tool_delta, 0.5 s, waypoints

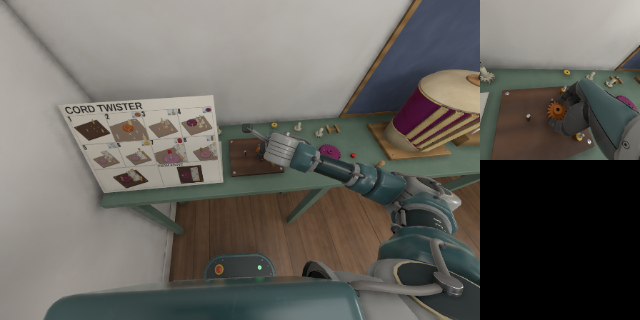R 81 531 384, -29 94 16, 46 -1 89, 22, tips 16 21 124, 15 71 126, 6 45 63, -10 43 56, -22 42 50. Base. Camera 1361, 0 85 53, 100 0 0

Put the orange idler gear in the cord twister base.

R496500513500500500485t501515497i501485497m500500500r500500500l500500500 B500500500
